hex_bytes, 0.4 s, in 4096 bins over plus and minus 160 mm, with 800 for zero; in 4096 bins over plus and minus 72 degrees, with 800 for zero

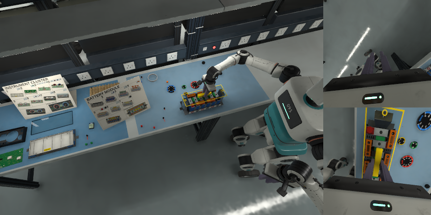R 300 1110 727, -1 100 1, -27 -1 96, 22. L 492 940 100, 0 100 0, -89 0 46, 22. Base. Camera 2004, -3 87 48, 100 3 0

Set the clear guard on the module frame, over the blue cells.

8007FD882800800800EB1800800800800800800D31800800800
